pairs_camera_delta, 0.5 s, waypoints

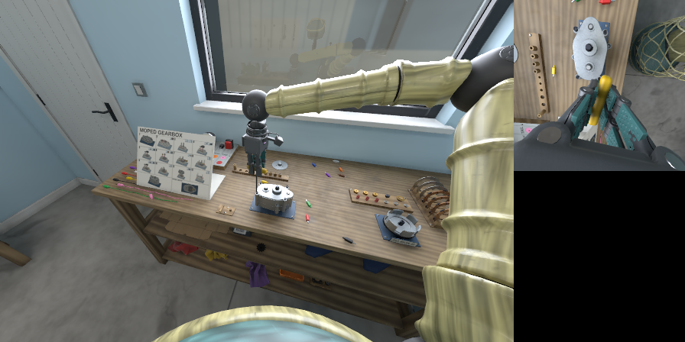R 0 -7 640, 0 78 62, -45 56 -70, 14. Base. Camera 618, 0 -78 -62

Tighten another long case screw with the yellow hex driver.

position x=+0 y=+0 z=+1 rotation rx=+0.4 ry=-46.2 rz=-36.8 grip=-14 | base forward=+0 left=+0 turn_left=+0.0
